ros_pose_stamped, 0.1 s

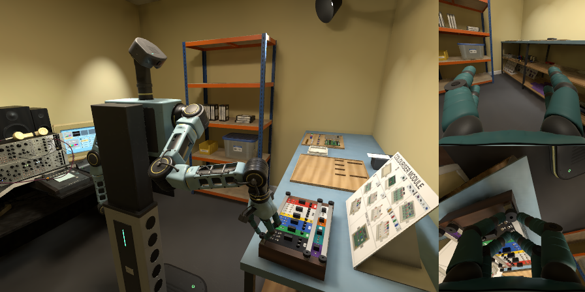R -91 -581 940, 24 -10 -97, 39 92 0, 15, tips 19 -16 131, 19 15 130, -19 5 131, -19 -7 130. L 204 260 733, 83 -54 10, -55 -84 4, 112, tips 19 66 131, 19 -66 131, -19 -66 131, -19 66 131. Base. Camera -698 -720 1401, 86 42 -28, 44 -90 -2
right_pose: {position: {x: -0.0909, y: -0.5810, z: 0.9399}, orientation: {x: 0.199, y: 0.971, z: -0.027, w: 0.127}}
right_gripper: {position: 0.0151}
right_thumb: {thumb_x: 0.0187, thumb_y: -0.0163, thumb_z: 0.1314}
right_index: {index_x: 0.0186, index_y: 0.0150, index_z: 0.1304}
right_middle: {middle_x: -0.0186, middle_y: 0.0048, middle_z: 0.1306}
right_ring: {ring_x: -0.0186, ring_y: -0.0074, ring_z: 0.1305}
left_pose: {position: {x: 0.2043, y: 0.2604, z: 0.7329}, orientation: {x: 0.647, y: -0.179, z: 0.706, w: 0.224}}
left_gripper: {position: 0.1117}
left_thumb: {thumb_x: 0.0186, thumb_y: 0.0661, thumb_z: 0.1311}
left_index: {index_x: 0.0186, index_y: -0.0660, index_z: 0.1311}
left_middle: {middle_x: -0.0186, middle_y: -0.0660, middle_z: 0.1311}
left_ring: {ring_x: -0.0186, ring_y: 0.0661, ring_z: 0.1310}
base: {forward: 0.0000, left: 0.0000, turn_left: 0.000}

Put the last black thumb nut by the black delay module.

right_pose: {position: {x: -0.0922, y: -0.5831, z: 0.9472}, orientation: {x: 0.274, y: 0.953, z: -0.037, w: 0.125}}
right_gripper: {position: 0.0000}
right_thumb: {thumb_x: 0.0187, thumb_y: -0.0133, thumb_z: 0.1304}
right_index: {index_x: 0.0186, index_y: 0.0090, index_z: 0.1294}
right_middle: {middle_x: -0.0186, middle_y: 0.0008, middle_z: 0.1296}
right_ring: {ring_x: -0.0186, ring_y: -0.0034, ring_z: 0.1294}
left_pose: {position: {x: 0.2043, y: 0.2607, z: 0.7327}, orientation: {x: 0.647, y: -0.179, z: 0.706, w: 0.225}}
base: {forward: -0.0001, left: 0.0001, turn_left: 0.000}
